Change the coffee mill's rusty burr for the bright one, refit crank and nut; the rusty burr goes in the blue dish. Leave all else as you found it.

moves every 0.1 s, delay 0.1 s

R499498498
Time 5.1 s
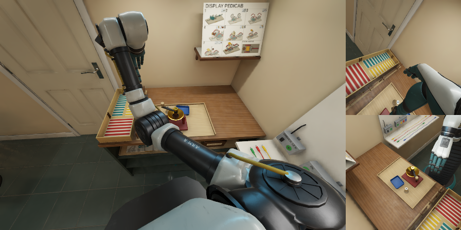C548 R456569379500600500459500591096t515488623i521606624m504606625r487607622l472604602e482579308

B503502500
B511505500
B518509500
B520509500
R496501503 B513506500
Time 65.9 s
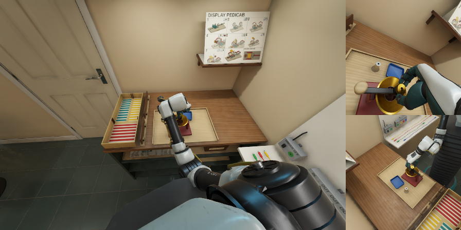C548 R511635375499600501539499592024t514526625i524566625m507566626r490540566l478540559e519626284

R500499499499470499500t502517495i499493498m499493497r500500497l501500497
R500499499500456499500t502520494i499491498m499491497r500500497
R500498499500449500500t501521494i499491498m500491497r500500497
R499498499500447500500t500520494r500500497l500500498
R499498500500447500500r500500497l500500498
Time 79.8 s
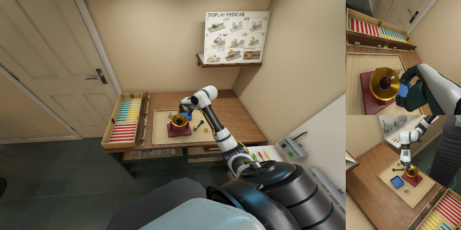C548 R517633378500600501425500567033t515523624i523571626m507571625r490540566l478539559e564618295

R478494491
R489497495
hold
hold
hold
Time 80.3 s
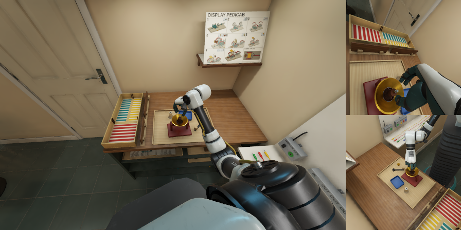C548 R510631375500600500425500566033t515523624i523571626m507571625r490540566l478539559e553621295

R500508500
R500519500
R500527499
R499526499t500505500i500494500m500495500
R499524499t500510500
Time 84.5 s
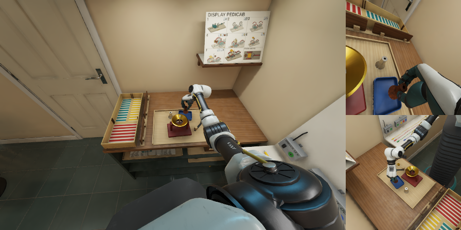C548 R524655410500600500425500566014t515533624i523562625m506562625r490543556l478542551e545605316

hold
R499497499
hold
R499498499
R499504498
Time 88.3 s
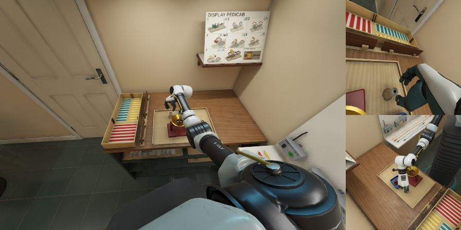C548 R494655407500600500419500559032t515524624i523570626m506571625r490540566l478540559e526604316

R500522496t500505501i500494500m501495501
R500528496t500510501m501490501
R500524498t500504500i500494500
R500514498t500506500i500494500
R500504498t501505498i500497499m499499498
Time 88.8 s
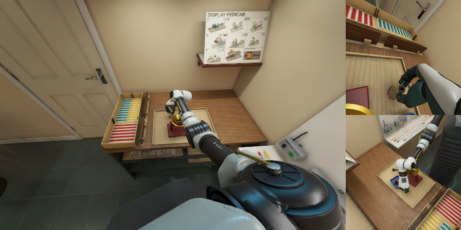C548 R495665407500600500419500559019t515530625i523565626m507563626r490540566l478540559e525603317

Rt501511497i500496499m499498498r500500497l501500498
Ri499497498
Rt501511496i499495498m500496498r500500497l501500497
R499498499t502513496i499493498m500495498r500500497
R499498499t501512496r500500497l500500498
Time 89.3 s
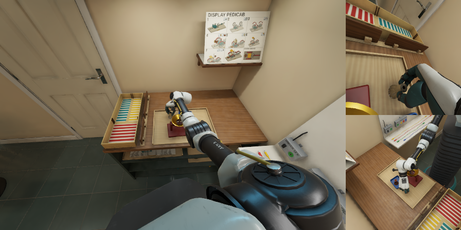C548 R495667407500600500419500559015t515532624i523563625m506562625r490540563l479540557e525603317

Ri499492498r500500497l500500498
R500491498r500500497l500500498
R500479497l500501498
R502465494t502513496m500494498r500501497l500501498
R505455487t502515495i498491497l500501498
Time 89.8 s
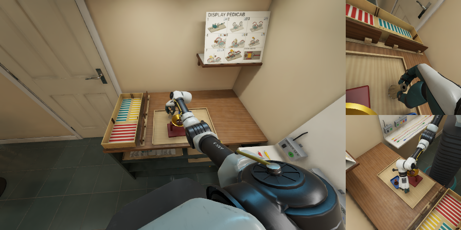C548 R495664406500600500419500559015t515533624i524563625m506562624r491540559l479540554e526604316

R509451480t502518494i498490496m500493497l500501498
R511449476i498489496m500492497r499501499
R513448474t502519494l500501499
R512450473r499501499
R514453470
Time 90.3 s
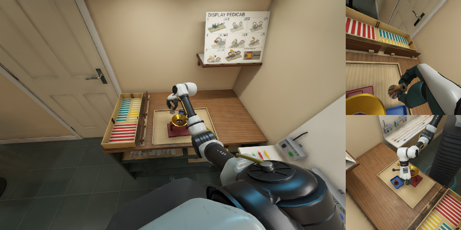C548 R499642398500600501419499559014t515533624i523563625m506561625r490541557l478542551e534612309

R516457465
R519464461r500502499
R519472460
R516483465
R510496476
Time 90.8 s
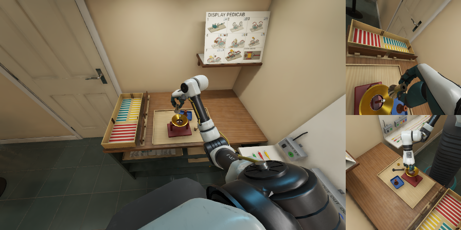C548 R507624381500600501419499559014t515533624i524563625m507561625r490543556l478542551e548616304

R505503488
hold
R499499499
hold
hold
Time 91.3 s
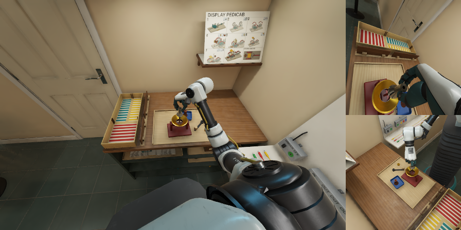C548 R510624375500600500419500559014t515533624i524563625m507561625r490543555l478542551e555618300

hold
hold
R500501499
R501504500
R501507500
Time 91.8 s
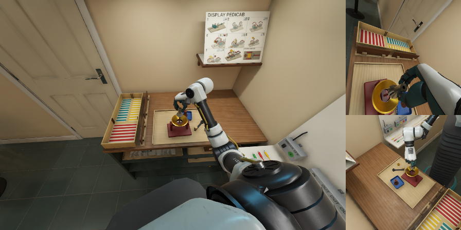C548 R510625375500600500419500559014t515533624i524563625m507561625r490543555l478542551e555618300

R500506499
R499504498
hold
hold
hold
R500507499
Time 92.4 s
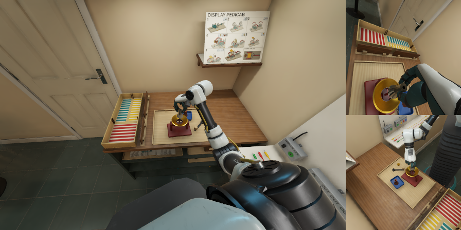C548 R511627375500600500419500559014t515533624i524563625m507561625r490543555l478542551e555619299

R500517499
R499526498
R499527499
R499527499
R500526499
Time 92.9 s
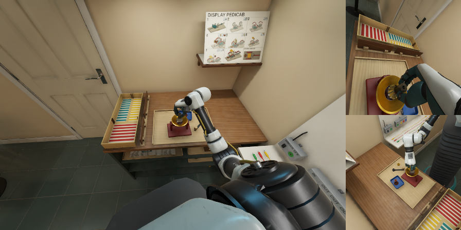C548 R511638375500600500419500559014t515533624i524563625m507561625r490543555l478542551e555621295

R500520499
R500514499t502514495i499491497m500495498
R499506499t501505498i500497499m500498499
R499501499t500499500i500501500m500501500
Rt500497500i500504500m500503500
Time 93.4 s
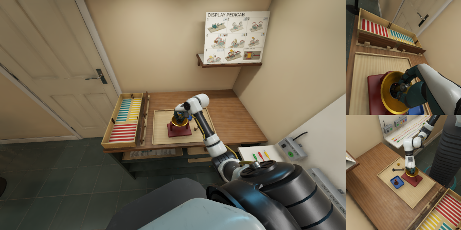C548 R511646375500600500419500559015t515532624i524563625m507561625r490543555l478542551e554623291

Rt500496500i499505500m500505500
Rt500490500i500509500m500510500r500498504l500498504
Rt500492500i500506500r500499503l500499503
Rr500498507l501498506
Rr500499504l500500503
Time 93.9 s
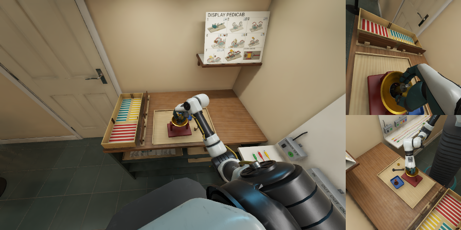C548 R511646375500600500419500559034t515522624i524572625m507572625r490542559l478541554e554623291

Rr500500502l500500503
Rr500500502l500500502
hold
Rr500500502
Rr500500502l501500501
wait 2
R499485499r500499501l500499501
R499471500
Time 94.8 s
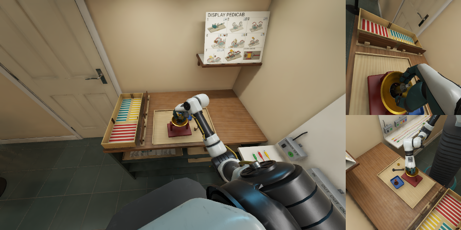C548 R511646375500600500419500559036t515521624i524572625m507572625r490541565l479540559e554623291

R500458504
R502456510
R505454522
R509460531500501500500
R521481531500502500500
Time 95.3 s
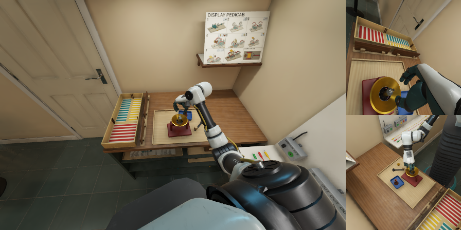C548 R512629380500600501419500559036t515521624i524572625m507572625r490540566l478539560e554617301

R532506524500502500500
R539526513500502500500
R541535505500502500500
R540541500500502500500
R538541500
